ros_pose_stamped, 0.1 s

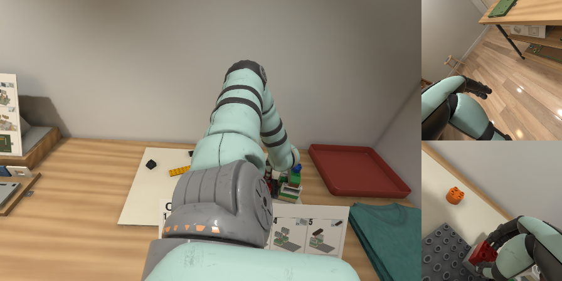R -168 -670 854, 0 -1 -100, -16 -99 1, 25, tips 12 20 104, 19 58 105, 4 58 105. L 307 154 920, -5 0 -100, -100 0 5, 81, tips 13 10 103, 18 -89 104, 3 -89 105. Base. Head -84 38. Camera 34 -85 1447, 4 -78 -62, -99 -11 6
right_pose: {position: {x: -0.1676, y: -0.6705, z: 0.8543}, orientation: {x: 0.997, y: -0.079, z: 0.000, w: 0.003}}
right_gripper: {position: 0.0253}
right_thumb: {thumb_x: 0.0125, thumb_y: 0.0203, thumb_z: 0.1043}
right_index: {index_x: 0.0193, index_y: 0.0580, index_z: 0.1054}
right_middle: {middle_x: 0.0043, middle_y: 0.0584, middle_z: 0.1046}
left_pose: {position: {x: 0.3066, y: 0.1538, z: 0.9204}, orientation: {x: 0.707, y: -0.707, z: -0.018, w: 0.019}}
left_gripper: {position: 0.0806}
left_thumb: {thumb_x: 0.0127, thumb_y: 0.0103, thumb_z: 0.1033}
left_index: {index_x: 0.0178, index_y: -0.0890, index_z: 0.1043}
left_middle: {middle_x: 0.0035, middle_y: -0.0895, middle_z: 0.1053}
base: {forward: 0.0000, left: 0.0000, turn_left: 0.000}
head: {pan: -1.465, tilt: 0.664}

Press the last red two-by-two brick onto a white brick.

right_pose: {position: {x: -0.1679, y: -0.6705, z: 0.8528}, orientation: {x: 0.997, y: -0.080, z: 0.000, w: 0.002}}
right_gripper: {position: 0.0125}
right_thumb: {thumb_x: 0.0125, thumb_y: 0.0193, thumb_z: 0.1043}
right_index: {index_x: 0.0193, index_y: 0.0590, index_z: 0.1054}
right_middle: {middle_x: 0.0043, middle_y: 0.0584, middle_z: 0.1036}
left_pose: {position: {x: 0.3058, y: 0.1518, z: 0.9212}, orientation: {x: 0.707, y: -0.707, z: -0.018, w: 0.019}}
base: {forward: 0.0000, left: -0.0002, turn_left: 0.000}
